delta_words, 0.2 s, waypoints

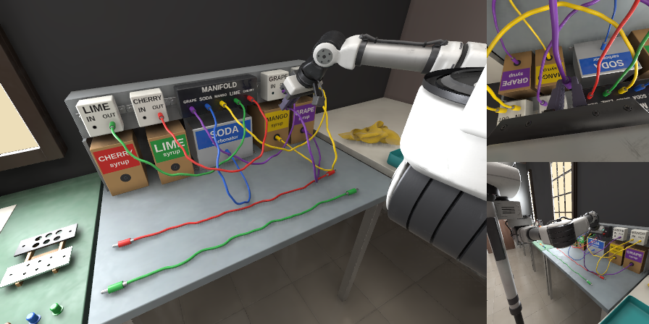R 128 244 719, -34 77 54, -85 -1 -53, 14. Base. Camera 499, -3 54 84, 100 5 0

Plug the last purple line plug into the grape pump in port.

R left 8 down 4 away 90 tipaway 1 cw 7 close 14 B500500500
